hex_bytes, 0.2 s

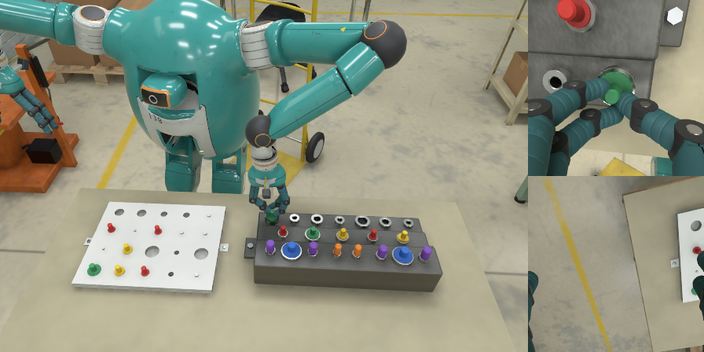R -579 554 774, 0 100 0, 97 0 -23, 126, tips 0 -75 146, 12 74 147, -12 74 147. L 16 750 671, 10 99 -7, -99 10 6, 0, tips 0 9 145, 12 -13 147, -12 -1 143. Base. Camera 830, 0 69 73, 100 0 0

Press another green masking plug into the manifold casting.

8008008008008008000008008008008008008008008008007FB80A866800800800FFF800800800800800800800800800800800800
